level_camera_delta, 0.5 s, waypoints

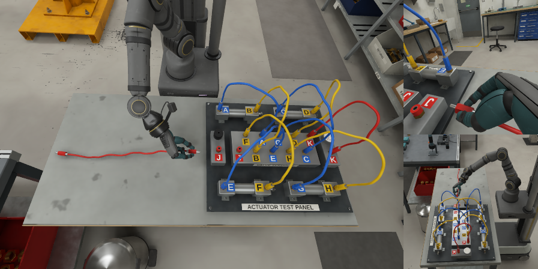R -5 589 229, 78 63 8, 0 11 -99, 3, tips 14 29 104, 13 51 105, 6 38 53. Base. Camera 1482, 5 89 44, 100 -5 0

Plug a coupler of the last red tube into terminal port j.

R519464517488462549497t501512496i502489496m500500500 B500500500
